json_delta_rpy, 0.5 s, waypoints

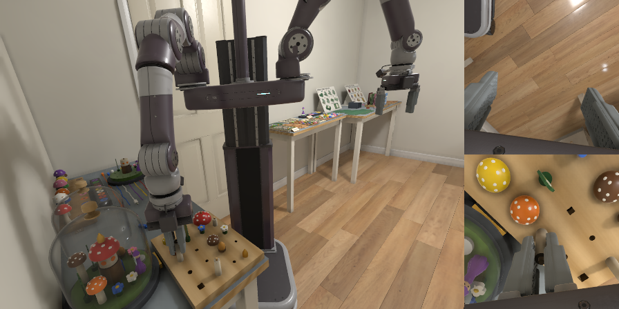R 494 -165 843, -1 0 -100, -24 97 0, 13. L 68 547 1057, 0 0 -100, 0 100 0, 94. Base. Camera 879 25 1199, -94 -10 -32, -8 99 -8

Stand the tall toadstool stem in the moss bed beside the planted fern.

{"right": {"position": {"x": -0.1, "y": 0.5, "z": 31.0}, "rotation": {"roll": 0.1, "pitch": 0.0, "yaw": 0.0}, "grip": 0.09}, "left": {"position": {"x": -0.7, "y": 0.9, "z": -0.4}, "rotation": {"roll": 0.1, "pitch": -0.1, "yaw": 0.0}}, "base": {"forward": 0.0, "left": 0.2, "turn_left": 0.0}}
